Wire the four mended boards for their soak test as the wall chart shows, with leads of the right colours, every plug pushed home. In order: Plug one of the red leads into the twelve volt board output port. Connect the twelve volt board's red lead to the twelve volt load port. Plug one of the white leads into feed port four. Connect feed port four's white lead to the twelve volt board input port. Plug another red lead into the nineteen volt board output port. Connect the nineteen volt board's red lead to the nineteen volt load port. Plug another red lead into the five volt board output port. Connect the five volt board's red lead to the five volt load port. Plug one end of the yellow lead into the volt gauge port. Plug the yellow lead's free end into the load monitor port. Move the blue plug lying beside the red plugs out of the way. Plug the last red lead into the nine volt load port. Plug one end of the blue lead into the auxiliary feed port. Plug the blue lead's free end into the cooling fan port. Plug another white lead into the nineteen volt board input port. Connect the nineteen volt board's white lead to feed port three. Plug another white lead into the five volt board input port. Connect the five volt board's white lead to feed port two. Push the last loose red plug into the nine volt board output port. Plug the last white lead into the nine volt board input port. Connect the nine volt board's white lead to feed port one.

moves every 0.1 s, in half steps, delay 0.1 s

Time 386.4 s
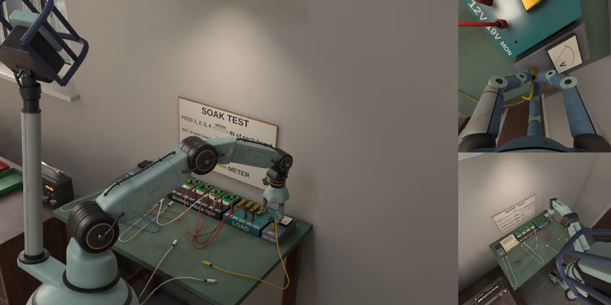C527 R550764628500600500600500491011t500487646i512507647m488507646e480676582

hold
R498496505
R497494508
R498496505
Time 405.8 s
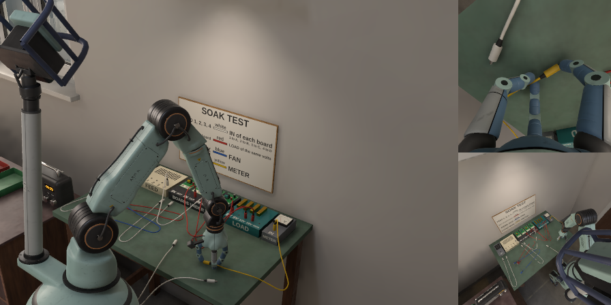C527 R495782581501600500501500600032t500492647i547527646m491505647e461640567

Ri501501501
hold
Ri500499502
R501498497504500509500i499498503
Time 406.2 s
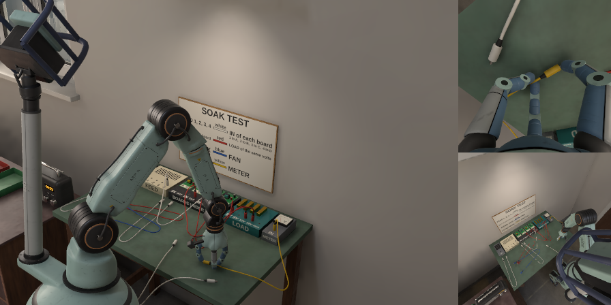C527 R495782581501600500501500600033t500492647i548528645m491505647e461640567

R503498497511500521500i498497503
R505498496516500528500i499498501
R507496497517500530500i500500499
R506496498517500530500
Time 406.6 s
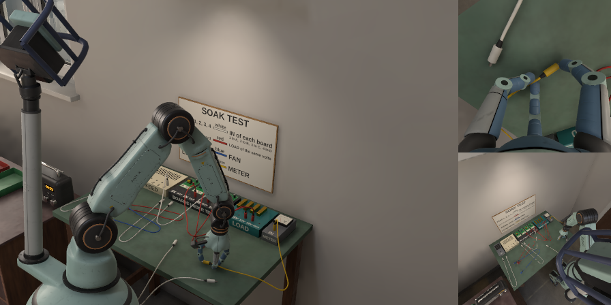C527 R495782581488599507501493600032t500492647i547526648m491505647e465642564

R504496498517500530500
R506498498519502529500
R505500496520502531500
R505500496517500530500
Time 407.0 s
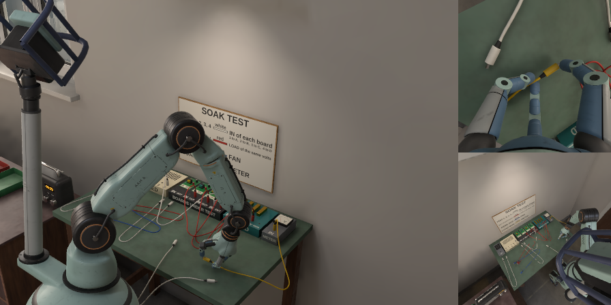C527 R496780581467592520505481598032t500492647i547527647m491505647e473648560

R505500496517500530500
R504500498517500530500
R504502498517500530500
R503504497517500530500
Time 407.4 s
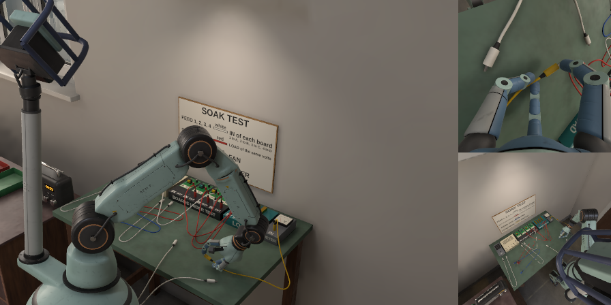C527 R496780580447579531510470595032t500492647i547527647m491505647e483657556

R503504497519500529500
R503504497513500520500
hold
R498500501501500502500
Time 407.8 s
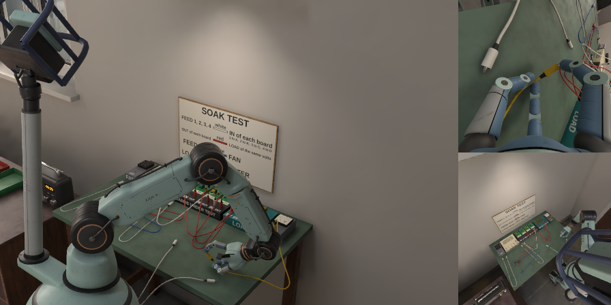C527 R497780580433563540517461591032t500492647i547527647m492505647e490668553

hold
hold
hold
hold
